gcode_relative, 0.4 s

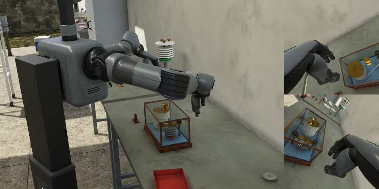R 505 -281 221, 7 9 -99, 68 73 11, 30, tips 17 24 123, 26 70 124, 6 70 124, -13 40 66. L 526 44 341, 0 0 -100, -98 20 0, 41, tips 17 -19 123, 26 -76 125, 6 -76 125, -15 -78 121. Base. Camera -629 -1216 837, 61 71 -34, 74 -67 -6

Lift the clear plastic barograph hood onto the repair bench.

T1 G91 G1 X-20.5 Y-30.5 Z-77.2 A1.4 B-1.0 C10.5 S34.4
T1 M100 (thumb) 0.0 -0.3 -0.4
T1 M100 (index) -0.3 0.0 -0.5
T1 M100 (middle) 0.0 0.1 -0.4
T1 M100 (ring) -0.1 -0.3 0.4
T2 G91 G1 X-4.0 Y-76.8 Z-73.6 A0.0 B-0.3 C-3.4 S43.4
